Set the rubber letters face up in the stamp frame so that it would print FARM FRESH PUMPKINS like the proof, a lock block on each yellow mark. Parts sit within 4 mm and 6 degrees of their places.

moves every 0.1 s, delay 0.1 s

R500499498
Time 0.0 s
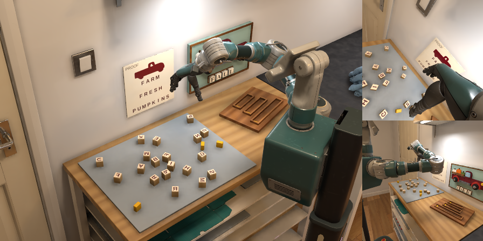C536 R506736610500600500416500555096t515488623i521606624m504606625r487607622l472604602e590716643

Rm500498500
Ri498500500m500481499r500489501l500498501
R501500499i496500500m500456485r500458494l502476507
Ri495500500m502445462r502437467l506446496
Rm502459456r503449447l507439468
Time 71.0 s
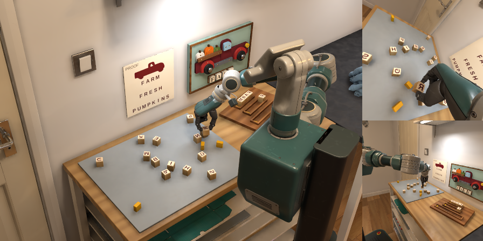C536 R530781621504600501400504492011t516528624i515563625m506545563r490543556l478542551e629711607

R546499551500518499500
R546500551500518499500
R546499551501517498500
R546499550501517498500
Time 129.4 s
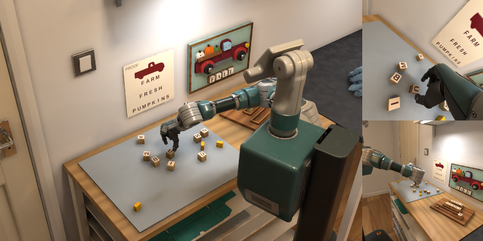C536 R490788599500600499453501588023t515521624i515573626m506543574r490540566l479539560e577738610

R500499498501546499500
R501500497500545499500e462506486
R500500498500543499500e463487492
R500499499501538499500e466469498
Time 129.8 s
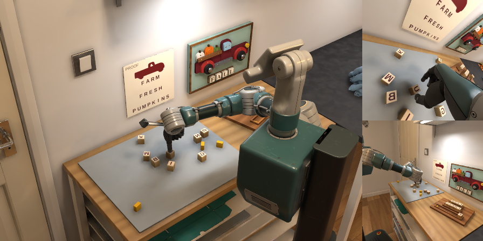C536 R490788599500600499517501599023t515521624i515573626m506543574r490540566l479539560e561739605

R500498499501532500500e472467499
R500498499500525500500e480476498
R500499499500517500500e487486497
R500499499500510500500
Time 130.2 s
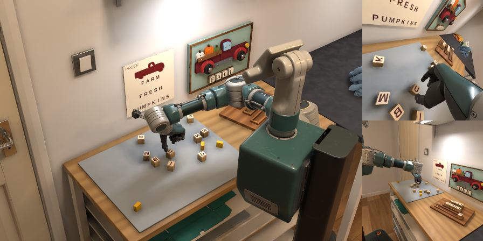C536 R490788599500600500557500582023t515521624i515573626m506543574r490540566l479539560e552728604

hold
hold
hold
hold
hold
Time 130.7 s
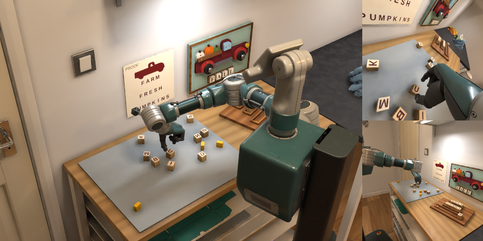C536 R490788599500600499561501579023t515521624i515573626m506543574r490540566l479539560e552728604

hold
R500500498
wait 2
R500505499e498497500
R500511499e498496500
R500514499e496496499
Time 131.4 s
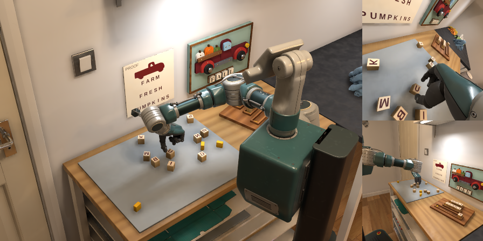C536 R490790599500600500561501579023t515521624i515573626m506543574r490540566l479539560e551728604

R501515499t500502500i499497500e496496499
R501512499t500504500i499495500e497498499
R501508499t500504500i500494500
R500504499t500504500i500494500
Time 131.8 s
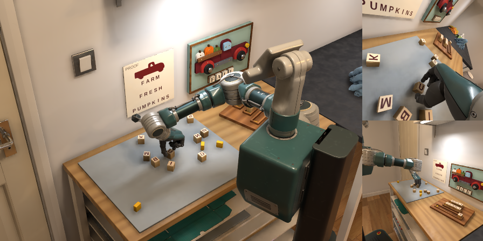C536 R490796599500600499561501579017t515524624i515569626m506543574r490540566l479539560e550727603

Rt500504500i500494500
Ri500494500
Rt500504500i501493500
Rt500503499i501495498
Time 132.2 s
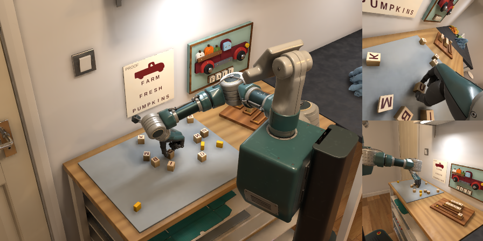C536 R490796599500600499561501579013t515526624i515564626m506543574r490540566l479539560e550727603

Rt501509498i502491497m500500497r500501498l500501498
R500498499t501514496i502486495r500500497l501500497
R500491499t502515496m500500497l501500497e498491501
R501482499500499500500t501515496i502486496m500500497r500500497l501500497e499484503
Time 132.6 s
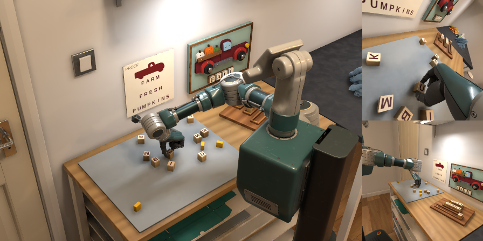C536 R490795599500600499561500579011t515527624i515563625m507543572r490540564l479539557e550726604

R503474501500498500500m500500497r500500497e505484506
R508471504500495500500m500500497r500500497l500500498e512486509
R523474516499486500500m500500497r500500497l500500498e534482519
R539481529499477500500e557479526
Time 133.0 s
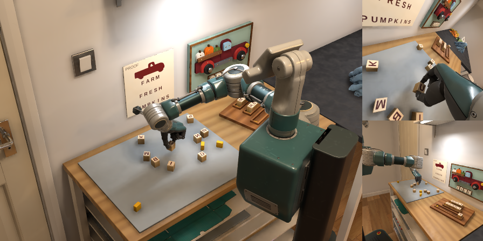C536 R494784602500600499553501585011t515527624i516563626m507544568r490540560l479539554e557718608

R550489536499472500500m500500497r500501497l500501498e572480525
R552494537499471500500
R552497538499472500500t502514496m500500497l500501498
R552499538499473499500
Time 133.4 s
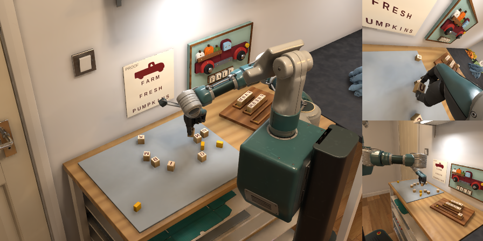C536 R516781618500600497514503599011t515527624i516563626m507544565r490541558l479540552e591712616

R553500538499474499500m500501498r499501499l500501499
R553500538499475500500
R554499539499476500500
R554499539500478499500r500502499
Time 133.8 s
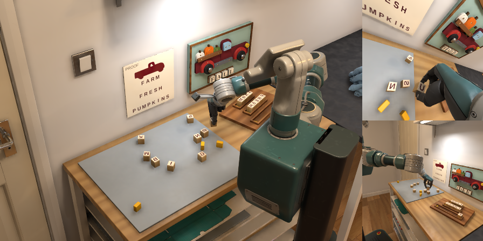C536 R539781635502600496477505597012t516527624i516563626m507545563r490541557l478541551e625711608

R553500539500479499500
R552500538499480499500
R553499538499481500500
R553499538499482500500
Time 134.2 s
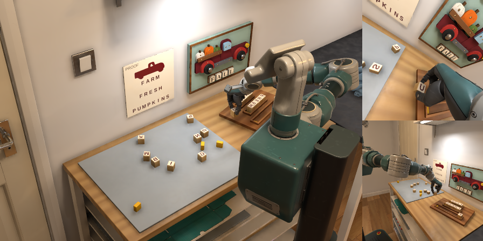C536 R562781651504600495450506586012t516527624i516563626m507545563r490543556l478541551e645710596

R553499538500483499500
R552499538500484499500
R552499537500486499500
R551499536500487499500
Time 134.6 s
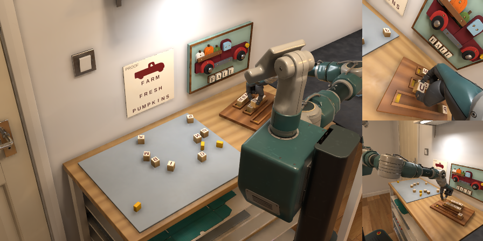C536 R585781668506600496432507573012t516527624i516563626m507545563r490543556l478541551e650709592

R547501534500489499500
R540504530500491499500
R528512521500493499500
R517517512
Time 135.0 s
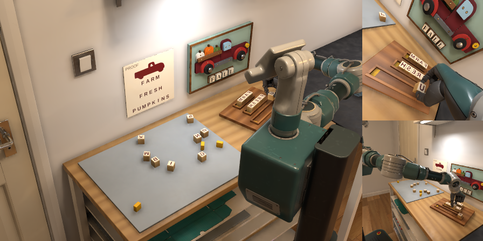C536 R602784681507600496423508563012t516527624i516563626m507545563r490543556l478541551e645710596

R509517504
R503513499
R500506498
hold
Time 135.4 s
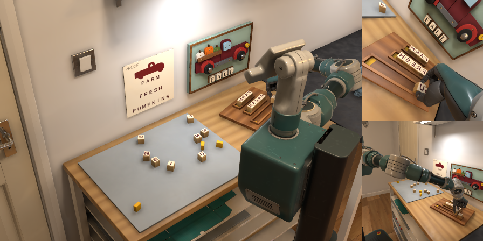C536 R604790683508600496423508563012t516527624i516563626m507545563r490543556l478541551e643710598

R500499498
R500499497500499500500
hold
hold
hold
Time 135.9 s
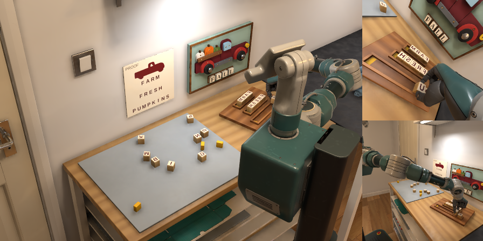C536 R605790683508600496422508562012t516527624i516563626m507545563r490543556l478541551e643710598

hold
R499498498
R499497498
hold
R499498498
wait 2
R500499499
R501501500501501501500
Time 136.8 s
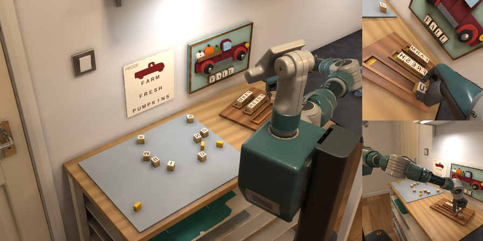C536 R604790683508600496422508562012t516527624i516563626m507545563r490543556l478541551e643710598

R502502501501502502500
R501503501
R500503501
R500504500502500501500
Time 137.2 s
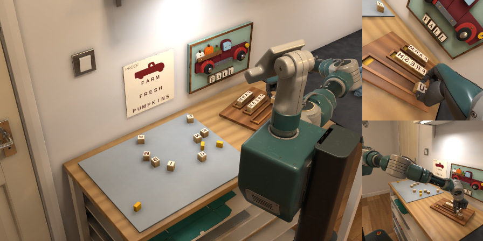C536 R604791684506600497423507563012t516527624i516563626m507545563r490543556l478541551e642711599

R501503498504500504500
R501502497504500505500
R502502497503500505500t502514497i501488496
R501502498502500503500t501507499i501494498
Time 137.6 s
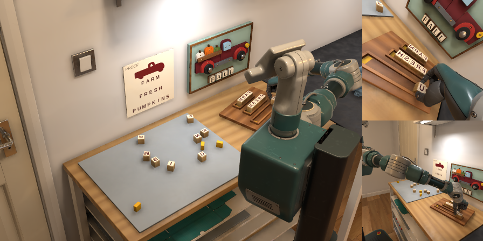C536 R605793684501600501423500564012t516527624i516562626m507545563r490543556l478541551e643711597

Rt500499500i501500500
R500499498i501501500
Rt500499500i500502500
Rt500498500i499502500
